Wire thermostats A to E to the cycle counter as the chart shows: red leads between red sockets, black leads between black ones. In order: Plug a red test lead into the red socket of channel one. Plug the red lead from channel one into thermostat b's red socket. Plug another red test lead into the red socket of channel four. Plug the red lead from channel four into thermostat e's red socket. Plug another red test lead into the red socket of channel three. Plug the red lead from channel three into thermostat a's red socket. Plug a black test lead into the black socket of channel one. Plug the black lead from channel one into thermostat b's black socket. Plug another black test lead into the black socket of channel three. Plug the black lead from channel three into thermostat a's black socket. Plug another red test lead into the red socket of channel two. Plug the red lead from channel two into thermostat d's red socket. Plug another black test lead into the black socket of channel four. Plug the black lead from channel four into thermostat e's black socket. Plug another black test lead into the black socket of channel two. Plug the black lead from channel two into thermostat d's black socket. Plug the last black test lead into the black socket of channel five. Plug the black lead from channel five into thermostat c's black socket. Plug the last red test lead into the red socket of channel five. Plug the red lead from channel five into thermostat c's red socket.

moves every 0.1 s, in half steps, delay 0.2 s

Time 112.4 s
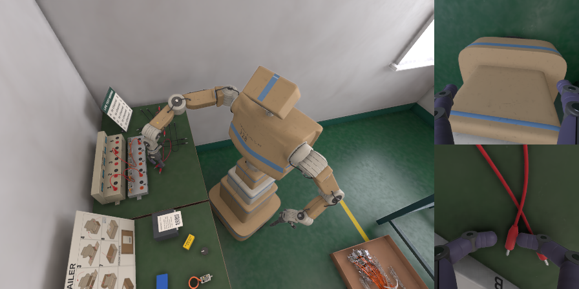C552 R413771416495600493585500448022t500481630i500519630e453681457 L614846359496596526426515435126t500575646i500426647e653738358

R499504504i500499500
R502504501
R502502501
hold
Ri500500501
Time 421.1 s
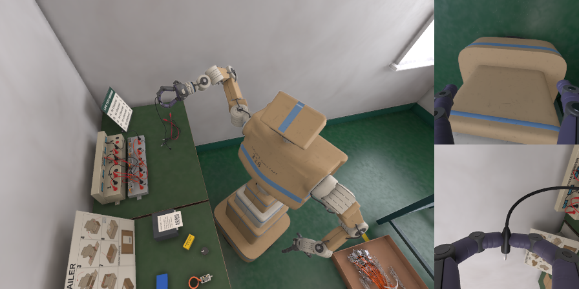C552 R436656431413509451509600503005t500489629i500510629e521671508 L626846320496596526426515434126t500575646i500426647e665739319

R467556479530500523500
R464554475531500521500
R458552474534500520500
R454550474534500520500
R448552472534500520500
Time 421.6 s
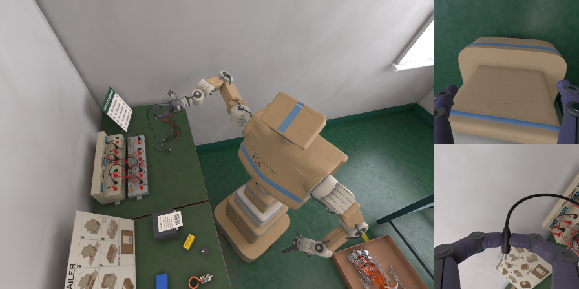C552 R427671425412504452488594531005t500489629i500510629e515679507 L626846320496596526426515434126t500575646i500426647e665739319

R444548471534502520500
R441548468534502520500
R439548467534502520500
R439546469534504518500
R435544466534504518500
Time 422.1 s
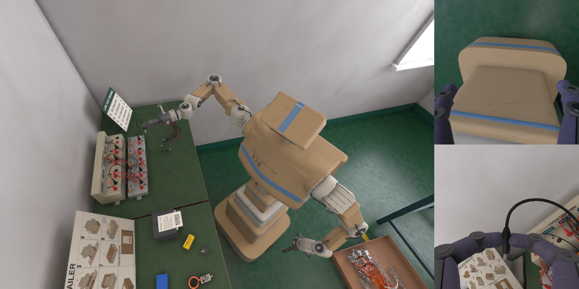C552 R411685417411504454473577558005t500489629i500510629e501681502 L626846320496596526426515434126t500575646i500426647e665739319

R434544465534504518500
R434546465535504516500
R432546465535504516500
R430548464535504516500e442510434
R428552463535504516500
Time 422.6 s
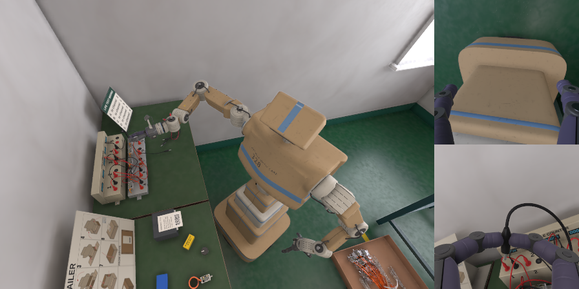C552 R392698408409504458466550580005t500489629i500510629e484683489 L626846320496596526426515434126t500575646i500426647e665739319

R428550463535504514500
R432560465534506513500
R435568466532506513500
R442580470527504509500e468532407
R453582476521502507500e478536408
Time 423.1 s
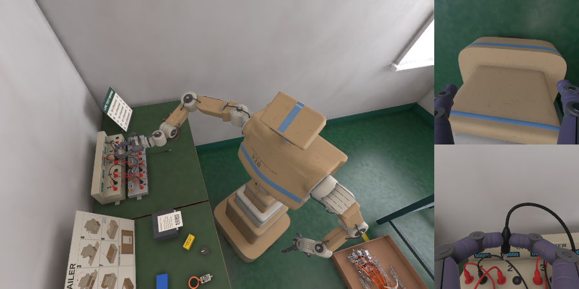C552 R372715398407505463464517592005t500489629i500510629e469688470 L626846320496596526426515434126t500575646i500426647e665738319

R469576486515502505500
R484572492509502503500
R495560496
R500542500
R502518501
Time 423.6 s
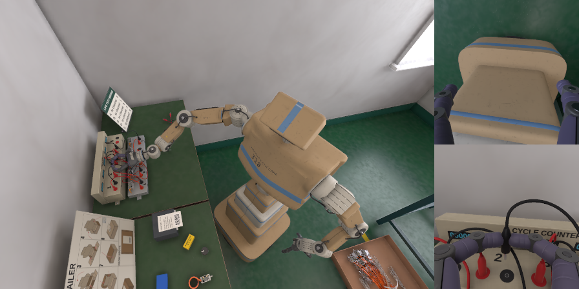C552 R362736394406505465465500594005t500489629i500510629e465699448 L626846320496596526426515434126t500575646i500426647e665738319

R502504501501502498500
hold
hold
hold
hold
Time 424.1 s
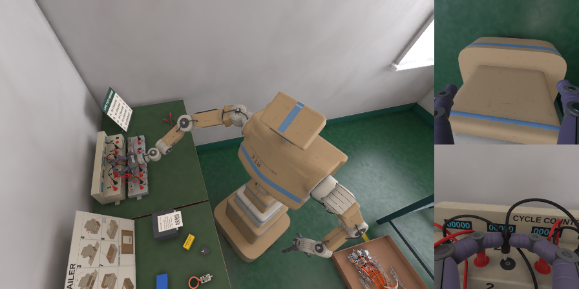C552 R362741394406506466466500594005t500489629i500510629e465704444 L626846320496596526426515434126t500575646i500426647e665738319

R504494501
R503494503
hold
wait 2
R503500503499500504500
R504504506497500508500
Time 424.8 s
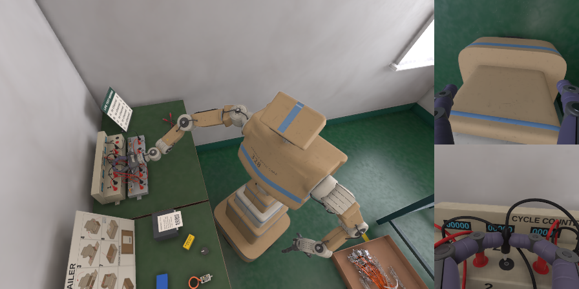C552 R362740394406506466466500594005t500489629i500510629e465703445 L626846320496596526426515434126t500575646i500426647e665738319

R503506503
R500504500
R500504500499500502500
R500504500
R500502500
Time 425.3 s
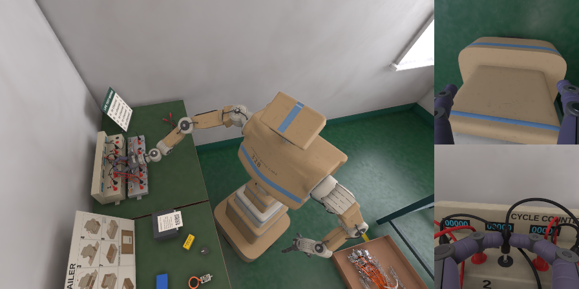C552 R362742395406502466466500594005t500489629i500510629e466707442 L626846320496596526426515434126t500575646i500426647e665738319

R502502501
hold
hold
R502498501
hold
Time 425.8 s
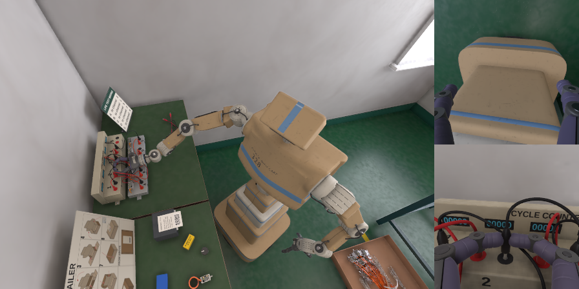C552 R362743395406502466466500594005t500489629i500510629e467709441 L626846320496596526426515434126t500575646i500426647e665738319

hold
R504506501
R504514501
R502516501
R500516500
R500518500
R500520500
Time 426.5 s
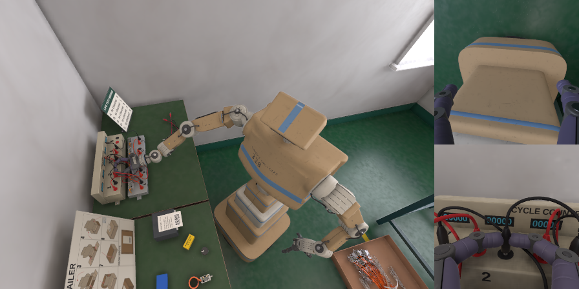C552 R362745395406502466466500594005t500489629i500510630e468711439 L626846320496596526426515434126t500575646i500426647e665738319

R500522500
R500518500
hold
hold
R500506500
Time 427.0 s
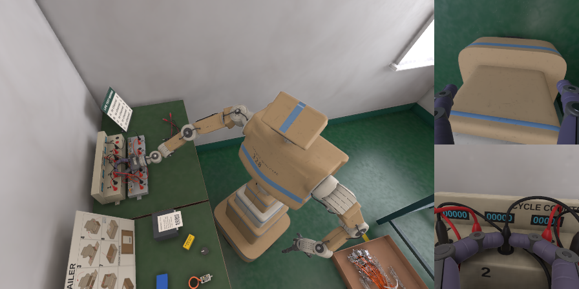C552 R362747395406501466466500594004t500489629i500510630e469714436 L626846320496596526426515434126t500575646i500426647e665738319

R500494500
R500492500
hold
hold
Rt500515491i500477484
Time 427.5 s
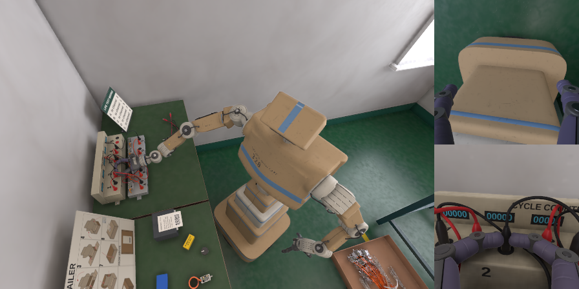C552 R362747395406503466466500594004t500489629i500510630e468711439 L626846320496596526426515434126t500575646i500426647e665739319

R500492500t500510494i500484489
Rt500500499i500497496
Rt500492502i500507500
Rt500491502i500509500
Rt500491502i500511501
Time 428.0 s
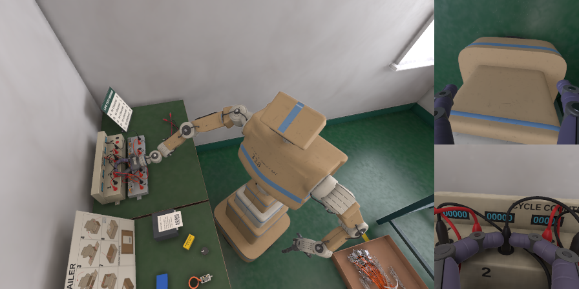C552 R362747395406502466466500594005t500489629i500510630e468711439 L626846320496596526426515434126t500575646i500426647e665738319

Rt500493502i500511502
Rt500494502i500511503
Ri500511503
Rt500494502i500512504
Ri500512504
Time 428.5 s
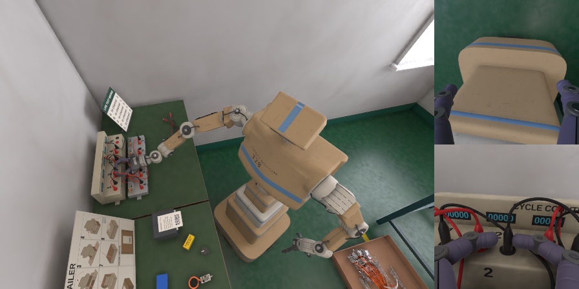C552 R362746394406502465465500594016t500482629i500515628e468711439 L626846320496596526426515434126t500575646i500426647e665738319

Ri500512504
R498496506500502500500t500495503i500513504
R506498515503502492500i500513504
R517500525503502484500t500496503i500513504
R530500537504502474500t500499502i500511504
R542502539507500466500t500503499i500505502
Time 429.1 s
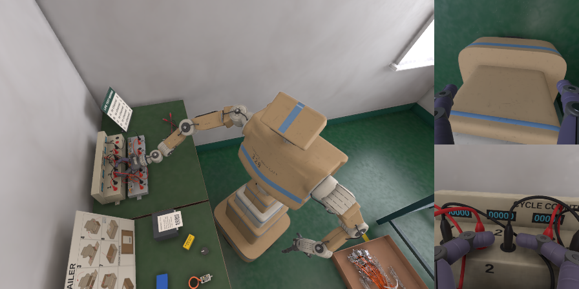C552 R364747395406507466466500594027t500477631i500521631e467709442 L626846320496596526426515434126t500575646i500426647e665739319

R550500540508500465500t500504499i500500501
R553500538508500463500t500504498i500497499
R551500538508500463500i500492497
R550500540509500461500i500492497
R551498538509502461500i500493498
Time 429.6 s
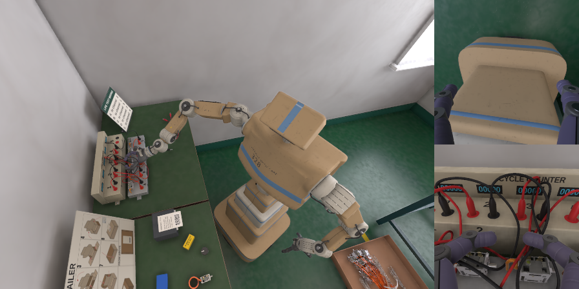C552 R375749406412537468468505595030t500480630i500527633e467693463 L626846320496596526426515434126t500575646i500426647e665738319

R552496540509502461500
R552496540509502461500
R550496540511502461500
R552496540511504461500
R551498542511504461500
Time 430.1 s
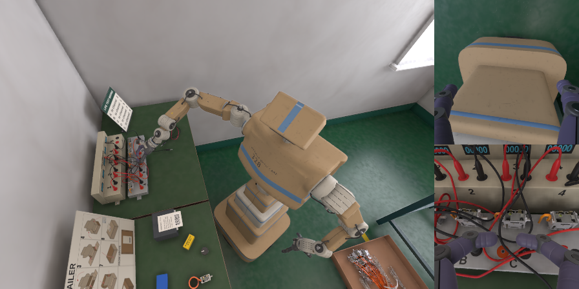C552 R389750416430566474471508596021t500481630i500518631e472684474 L626846320496596526426515434126t500575646i500426647e665738319

R553498543511504461500
R552498540511506461500
R552498540511506461500
R552498540511504459500e490478478
R554500541513504460500
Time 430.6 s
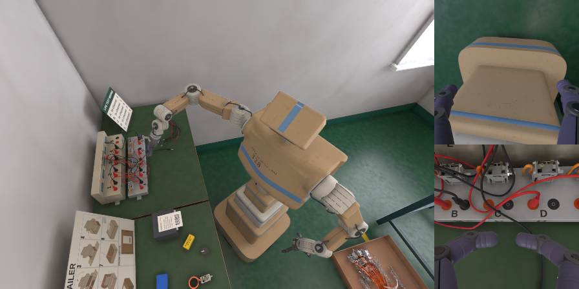C552 R402751427455588483478508597021t500481630i500518631e473679476 L626846320496596526426515434126t500575646i500426647e665738319

R552502540513506462500
R553506538512506464500e486480466
R551510538512504464500e485474463
R545512536513504466500e483480461
R539516530511504472500e484488459
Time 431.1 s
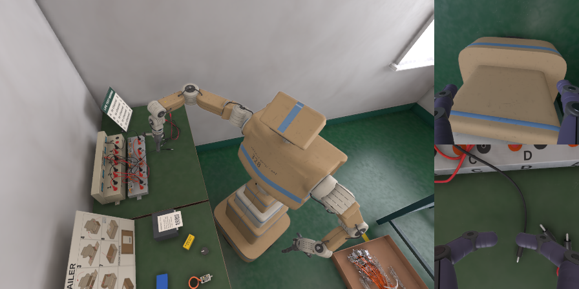C552 R417753439488599493484505599021t500481630i500518631e470675471 L626845320496596526426515434126t500575646i500426647e665738319

R527518520507504479500e485500461
R517518512505502485500
R511512506
hold
hold
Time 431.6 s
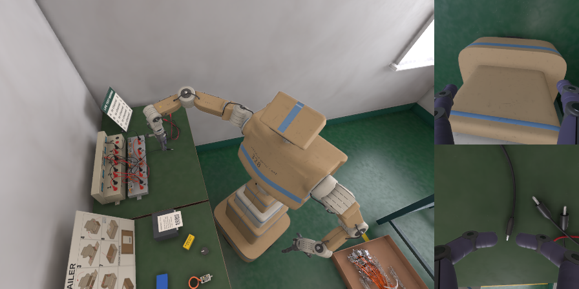C552 R425759445508600501487500599021t500481630i500518631e466673462 L626845320496596526426515434126t500575646i500426647e665738319

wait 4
R503498499
hold
hold
hold
R509508505500510500500
R514522509500518500500
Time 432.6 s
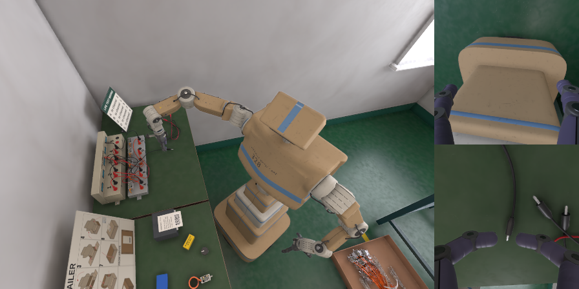C552 R425759445508600501487500599021t500481630i500518631e466673462 L626846320496596526426515434126t500575646i500426647e665738319

R513532511500518500500
R510536508500514500500
R507536504500510500500
R506530502
R504520501
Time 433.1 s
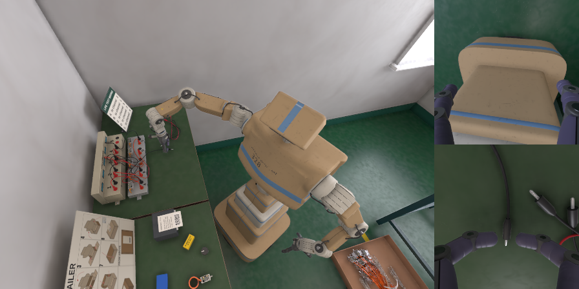C552 R427766446509600500499500600021t500481630i500518631e467677464 L626846320496596526426515434126t500575646i500426647e665738319

R502512501
R503504499
Rt500498500
Rt500500499i500496499
Rt500502499i500493498
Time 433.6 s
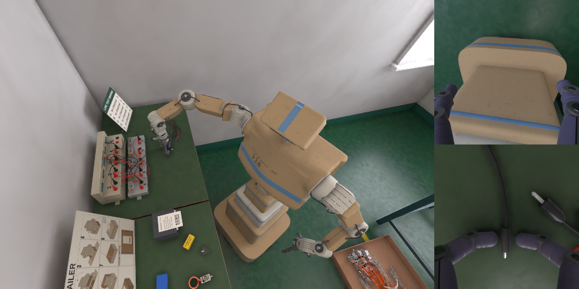C552 R427772447509600500501500600021t500481629i500519630e467679464 L626846320496596526426515434126t500575646i500426647e665738319

Rt500503499i500492498
R502502501t500504499i500493498
Rt500504500i500495499
R501502503i500496499
Rt500504500i500496499
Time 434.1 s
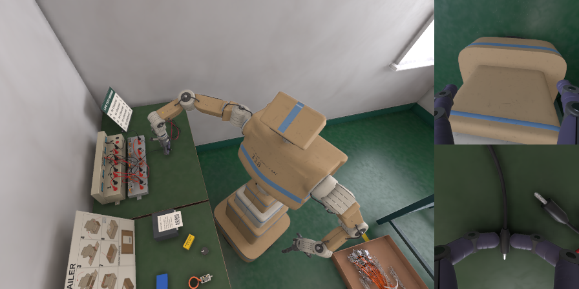C552 R427772446509600500501500600011t500484627i500511628e467680464 L626846320496596526426515434126t500575646i500426647e665738319

hold
Rt500504500i500496499
hold
R503500505i500495499
R503492505t500504500
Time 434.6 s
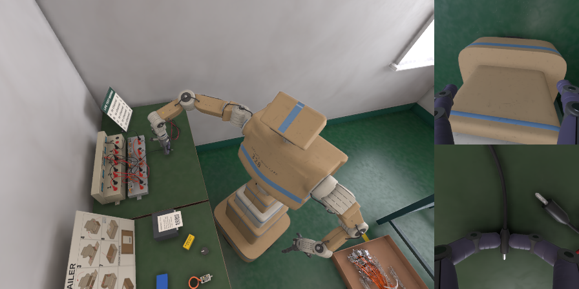C552 R427772446509600500501500600008t500486628i500510628e467680464 L626846320496596526426515434126t500575646i500426647e665738319

R503480505499500502500
R500460500497500509500t500505498i500494497
R498450499495500515500
R500462500
hold
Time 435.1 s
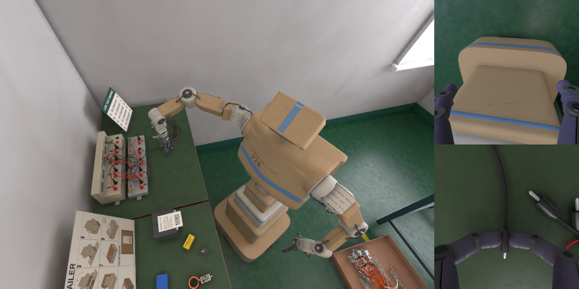C552 R427767447504600498501502600007t500487629i500510629e468678467 L626845320496596526426515434126t500575646i500426647e665738319

hold
hold
R498486499497500509500t500506497i500490495
R494476498494500517500t500511494i500484490
R490470499492498525500t500515491i500479485
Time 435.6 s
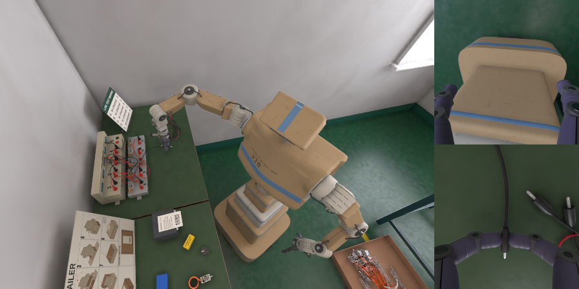C552 R426764447501600497501503600007t500487629i500510629e470676471 L626846320496596526426515434126t500575646i500426647e665738319

R484470499489498532500i500479485
R480472498489498534500i500478484
R480474498489500534500i500477484
R478474495489498534500
R478476497488498536500
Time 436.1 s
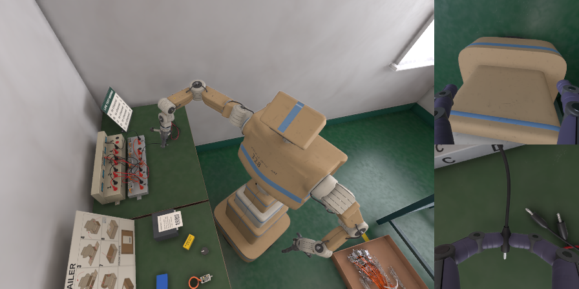C552 R421757446475596488497511599005t500488629i500509629e479679484 L626845320496596526426515434126t500575646i500426647e665738319

R478476497488498536500
R475476498490498537500
R475478498491496535500
R473478498491496535500e540528526
R474476496491496535500e537526523
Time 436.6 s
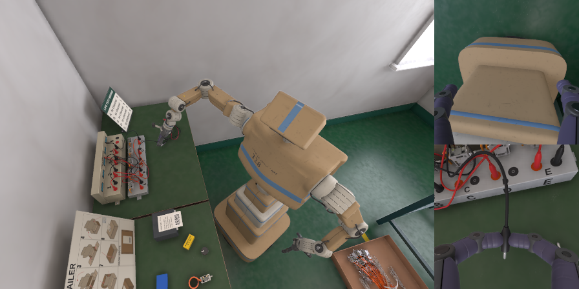C552 R413751445446581479491519598005t500488629i500509630e490684495 L626845320496596526426515434126t500575646i500426647e665738319

R472476495492496537500e532516519
R472476497492496537500e525504514
R469474498492496537500e514496509
R467474498494496536500e500494500
R465474497496496537500e487490494
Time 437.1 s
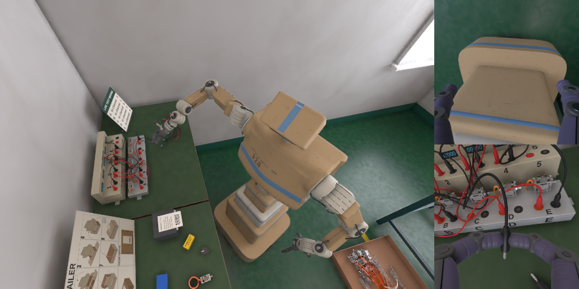C552 R404745444424558471480522596005t500488629i500509630e498688500 L626845320496596526426515434126t500575646i500426647e665739319

R463474496496496537500e475490486
R461474496498496539500e461488477
R454476498502498539500e447492463
R451484496505498537500e439504450
R447508493507496536500e430524432
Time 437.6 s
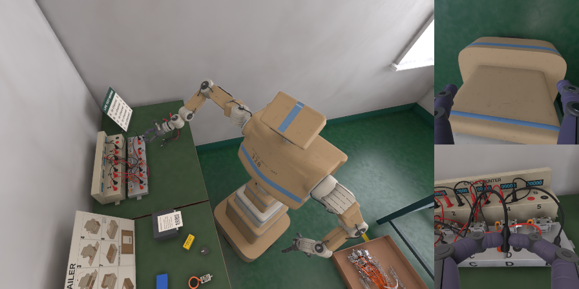C552 R393738443410530467471515594004t500488629i500509630e493686497 L626846320496596526426515434126t500575646i500426647e665739319

R452534493509496530500e435544424
R468554494508498520500
R489562496505500510500
R501552498
R504536499
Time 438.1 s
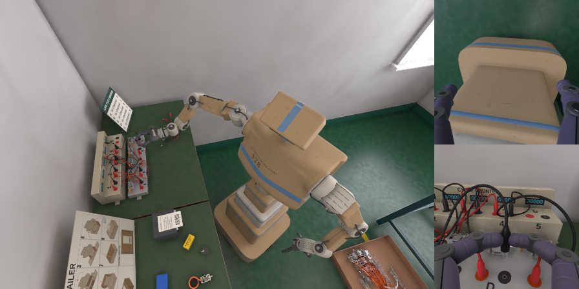C552 R381746442407510465465501594005t500488629i500509630e477694481 L626845320496596526426515434126t500575646i500426647e665739319

R503518499
hold
hold
Ri500477482
hold
hold
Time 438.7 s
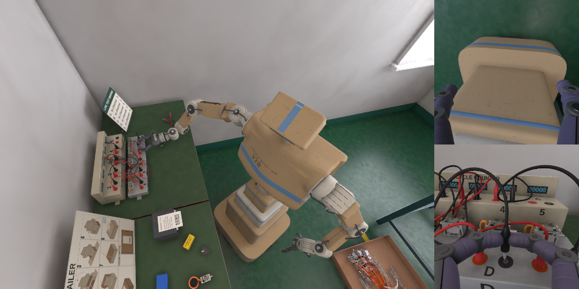C552 R381753442406509466466500594005t500488629i500509630e475702474 L626846320496596526426515434126t500575646i500426647e665739319

R503500503498500506500
R505504504496500511500
R504504501
R500502500
R499502497
R499502497
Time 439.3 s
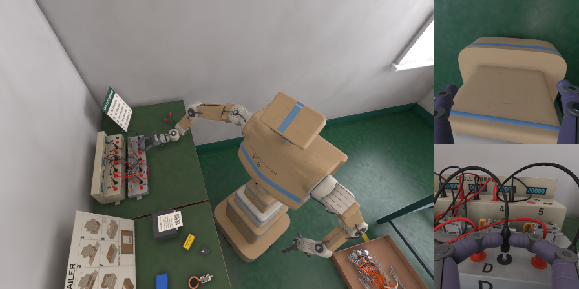C552 R381755442406504466466500594005t500488629i500509630e475706472 L626846320496596526426515434126t500575646i500426647e665739319

R501502498
R504502501
R504500501
hold
hold
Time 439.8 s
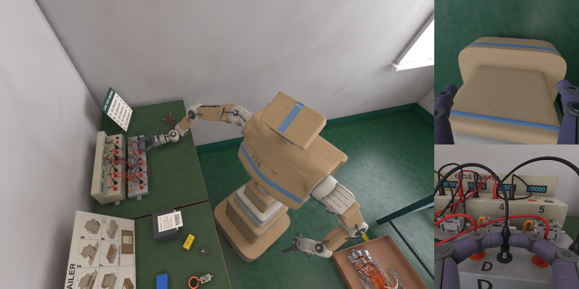C552 R381756442406503466466500594004t500488629i500509630e475708470 L626846320496596526426515434126t500575646i500426647e665739319

R504506501
R504514501
R504516499
R500514500
R502516501500500500500
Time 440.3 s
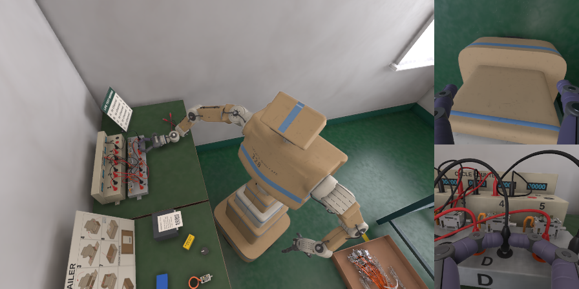C552 R381758442406503466466500594004t500488629i500509630e476710469 L626846320496596526426515434126t500575646i500426647e665739319

R502518501
R502516501
R502518501
hold
Rt500514491i500478484
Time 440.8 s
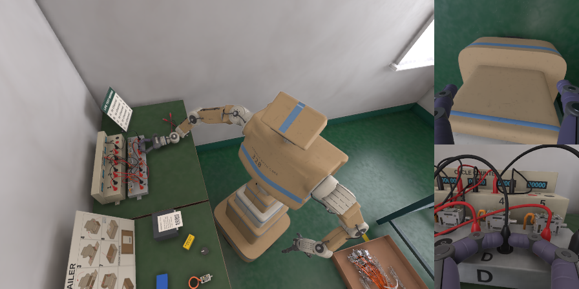C552 R381759442406502466466500594004t500488629i500509630e476713467 L626846320496596526426515434126t500575646i500426647e665739319

hold
hold
R502504501
R502492501
R502490501
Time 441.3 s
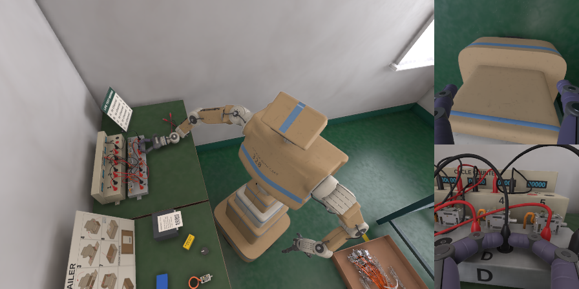C552 R381760442406502466466500594004t500488629i500509630e477714467 L626846320496596526426515434126t500575646i500426647e665739319

hold
hold
Rt500511493i500483488
Rt500504498i500494497
Rt500499500i500501500
Rt500497500i500503500
